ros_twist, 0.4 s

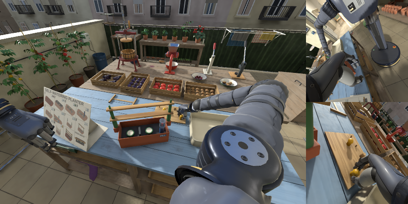R 366 -635 39, 0 0 -100, 92 -38 0, 21, tips 15 28 125, 24 64 125, 6 64 125, -10 40 66, -21 39 60. L 523 52 315, 0 0 -100, 84 54 0, 31, tips 16 -24 125, 24 -70 126, 6 -70 125, -10 -40 66, -21 -39 59. Base. Head -46 40. Camera 109 -61 687, 53 -55 -65, -72 -69 0

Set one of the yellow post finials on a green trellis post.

right_twist: {linear: {x: 0.000, y: 0.000, z: 0.000}, angular: {x: 0.00, y: 0.00, z: 0.00}}
right_gripper: {position: 0.003}
right_thumb: {thumb_x: 0.002, thumb_y: 0.027, thumb_z: -0.009}
right_index: {index_x: -0.002, index_y: -0.006, index_z: -0.004}
right_middle: {middle_x: 0.000, middle_y: -0.007, middle_z: -0.004}
right_ring: {ring_x: 0.000, ring_y: 0.000, ring_z: -0.006}
right_little: {little_x: -0.002, little_y: 0.000, little_z: -0.006}
left_twist: {linear: {x: 0.000, y: 0.000, z: 0.000}, angular: {x: 0.00, y: 0.00, z: 0.00}}
left_gripper: {position: 0.031}
left_thumb: {thumb_x: 0.000, thumb_y: 0.000, thumb_z: 0.000}
left_index: {index_x: 0.000, index_y: 0.000, index_z: 0.000}
left_middle: {middle_x: 0.000, middle_y: 0.000, middle_z: 0.000}
left_ring: {ring_x: 0.000, ring_y: 0.000, ring_z: 0.000}
left_little: {little_x: 0.000, little_y: 0.000, little_z: 0.000}
cmd_vel: {linear: {x: 0.000, y: 0.000}, angular: {z: 0.000}}
head: {pan: 0.00, tilt: 0.00}
